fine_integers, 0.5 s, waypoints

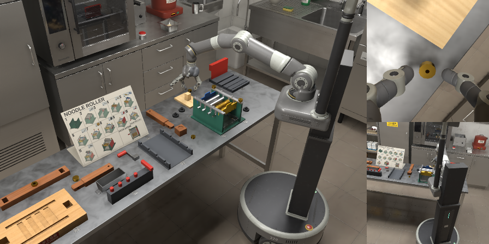R 779 -156 885, 4 0 -100, 99 11 4, 41, tips 0 -33 176, 30 125 157, 0 31 178, -30 122 159. Base. Camera 1 1775 2115, 32 -74 -59, -92 -40 1
77882,-15630,88523,20809,23180,402,4076,0,-3311,17579,3034,12486,15671,0,3096,17814,-3034,12227,15921,0,0,0

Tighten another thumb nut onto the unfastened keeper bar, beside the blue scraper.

77890,-15600,87377,20780,23191,459,3610,0,-2916,17570,3034,12560,15596,0,2696,17814,-3034,12476,15672,-7,0,3
